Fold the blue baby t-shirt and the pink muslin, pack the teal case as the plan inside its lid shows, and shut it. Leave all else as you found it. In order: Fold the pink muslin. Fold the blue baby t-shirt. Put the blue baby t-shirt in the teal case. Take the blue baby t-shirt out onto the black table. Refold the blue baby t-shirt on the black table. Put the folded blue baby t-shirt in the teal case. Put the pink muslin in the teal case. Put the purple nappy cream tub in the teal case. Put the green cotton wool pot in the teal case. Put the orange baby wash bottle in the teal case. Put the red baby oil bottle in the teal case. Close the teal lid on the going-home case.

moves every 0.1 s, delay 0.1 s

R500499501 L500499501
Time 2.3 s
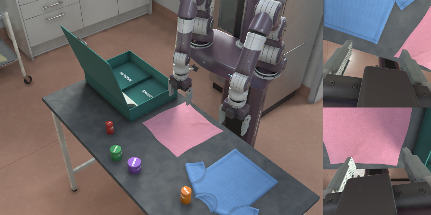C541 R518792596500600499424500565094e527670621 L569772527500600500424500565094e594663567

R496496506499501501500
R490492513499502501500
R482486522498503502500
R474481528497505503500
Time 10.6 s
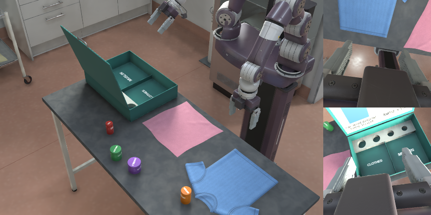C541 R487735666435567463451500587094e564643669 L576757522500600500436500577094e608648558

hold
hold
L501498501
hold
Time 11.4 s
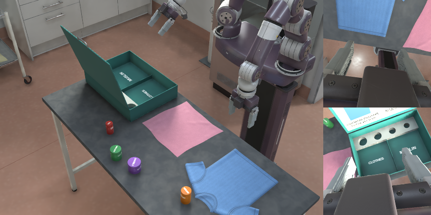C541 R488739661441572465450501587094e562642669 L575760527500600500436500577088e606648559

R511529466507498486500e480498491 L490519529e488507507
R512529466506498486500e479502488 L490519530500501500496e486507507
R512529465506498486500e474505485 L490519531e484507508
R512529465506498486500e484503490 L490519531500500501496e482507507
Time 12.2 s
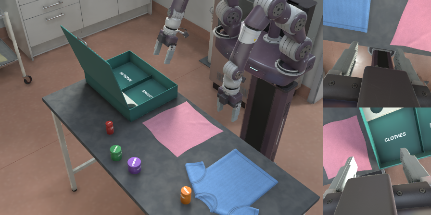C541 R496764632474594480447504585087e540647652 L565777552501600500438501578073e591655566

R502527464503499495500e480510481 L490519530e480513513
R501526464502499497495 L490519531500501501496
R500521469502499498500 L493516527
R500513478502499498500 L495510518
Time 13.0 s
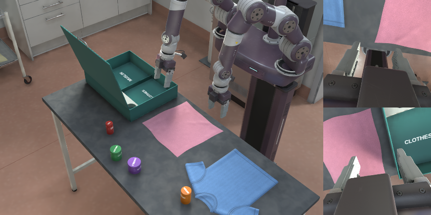C541 R496780611483597485445503583076e527659633 L559788569500600500439500579066e580664575

R500509486502500498500 L497507512
R500510485502500498500e496512486 L496508513e492508507
R499509484502499498500 L496508513501501501500
R500510484503499498495 L497508514501501500496
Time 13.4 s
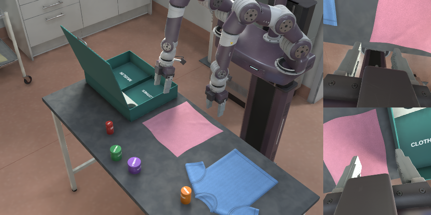C541 R496785605486598487444503583070e525664627 L557792574501600500439500579062e577667578

R498511477503500498500 L495509518
R499521470503500497494 L493516524500501500497
R500526465503499497500 L490519528
R500527464504498496494 L489519530500500501496
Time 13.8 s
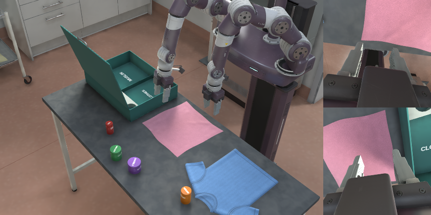C541 R495793593490599491444501583059e524673618 L554798583501600500440501580055e572672585

R500526464503498496500 L490519531
R500525464503499496495 L490519531500501501496
R500526463503499497500 L490519531
R500526463503499497500 L490519531
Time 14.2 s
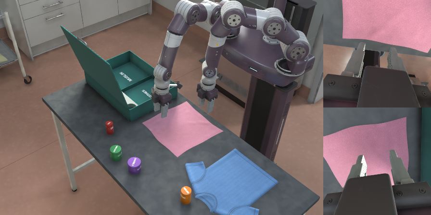C541 R495805578496600498442500581048e524690608 L549807596500600499440501580047e567681596

R501519473501499497500 L493514523
R501509487 L497506511
Re499505499 Le504503499
R502501496500500500497 L500501503
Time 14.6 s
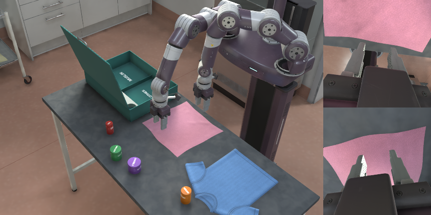C541 R495810570499600499441500581048e525699604 L547810602500600499440500580047e566685600

R501506490501499499500 L499504508
R501508489 L498505509
R500504494 L498503505501501500500
L500500502
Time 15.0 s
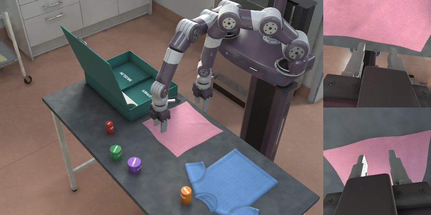C541 R495813567500600500440500580045e525704603 L546812605500600500441500580047e566687602

hold
hold
hold
hold
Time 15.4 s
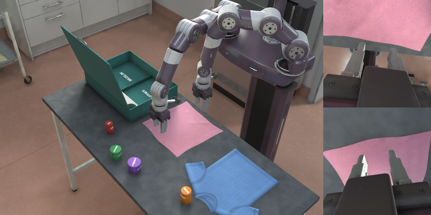C541 R495812567500600500440500580045e525704603 L546812605500600500441500581047e566687602

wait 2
L502499500
R502499499
hold
R501499500
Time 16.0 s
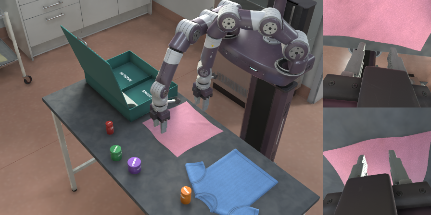C541 R495812567500600500440500580045e525704603 L546812605500600500441500581047e566687602

hold
hold
R502503500 L502503500
R502508499 L502508499
R502514499 L502514498
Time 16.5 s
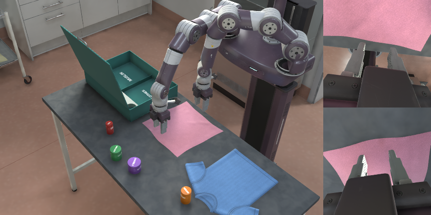C541 R495814566500600500441500580045e525706603 L546814604500600500441500581047e566689602

R501517498 L501518498
R502519498 L501520498
R502519498 L502519498
R502515499 L502515498
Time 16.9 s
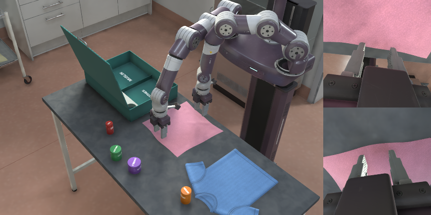C541 R495823566500600500441500580045e525714602 L547823603500600500441500581047e564696601

R501509499 L502510499
R501503499
Re501503500 L501501500e508504499
hold
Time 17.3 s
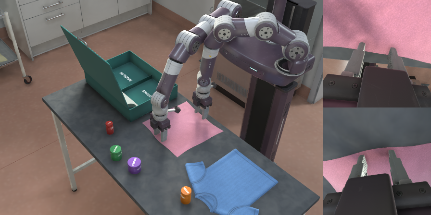C541 R495825565500600500440500580045e525717602 L546825603500600500441500581047e564699601

R501499501
hold
R501500500 L501500500
R501503500 L501503500
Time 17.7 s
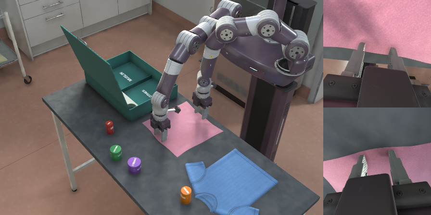C541 R495825565500600500441500580045e525717602 L547825603500600500441500581047e565700601

R501506500 L501506500
L501504500
hold
hold
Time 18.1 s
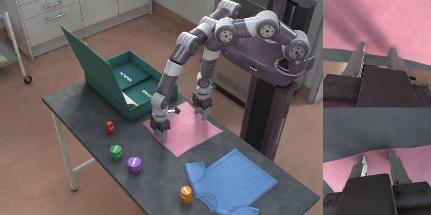C541 R495827565500600500440500580045e525719602 L547827603500600500441500581047e565701601

R502501501500500500493 L501500500500500500492
R502501501500500500490 L501500500500500500485
R502501501501500500494 L501500500
hold
